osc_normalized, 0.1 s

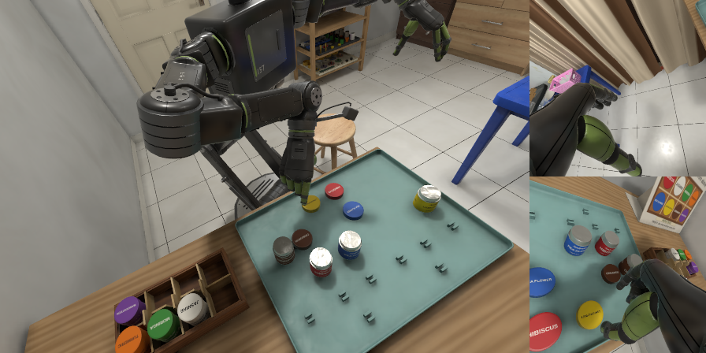R 381 -250 86, 0 0 -100, 40 -92 -1, 36, tips 15 11 124, 15 82 125, 6 44 74, -10 40 66, -22 39 60. L 438 281 208, 0 0 -100, -100 0 0, 96, tips 15 12 123, 21 -106 124, 4 -106 125, -13 -107 122, -28 -104 102. Base. Camera 607 -566 570, -52 45 -73, 77 62 -17

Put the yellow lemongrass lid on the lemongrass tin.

[-0.001, 0.014, -0.002, 0.000, 0.000, 0.000, 0.24, 0.000, 0.000, 0.000, 0.000, 0.000, 0.000, 0.000, 0.000, 0.000, 0.000, 0.000, 0.000, 0.000, 0.000, 0.000, -0.001, 0.003, 0.000, 0.000, 0.000, 0.000, -1.00, 0.000, 0.000, 0.000, 0.000, 0.000, 0.000, 0.000, 0.000, 0.000, 0.000, 0.000, 0.000, 0.000, 0.000, 0.000, 0.000, 0.000, 0.000]
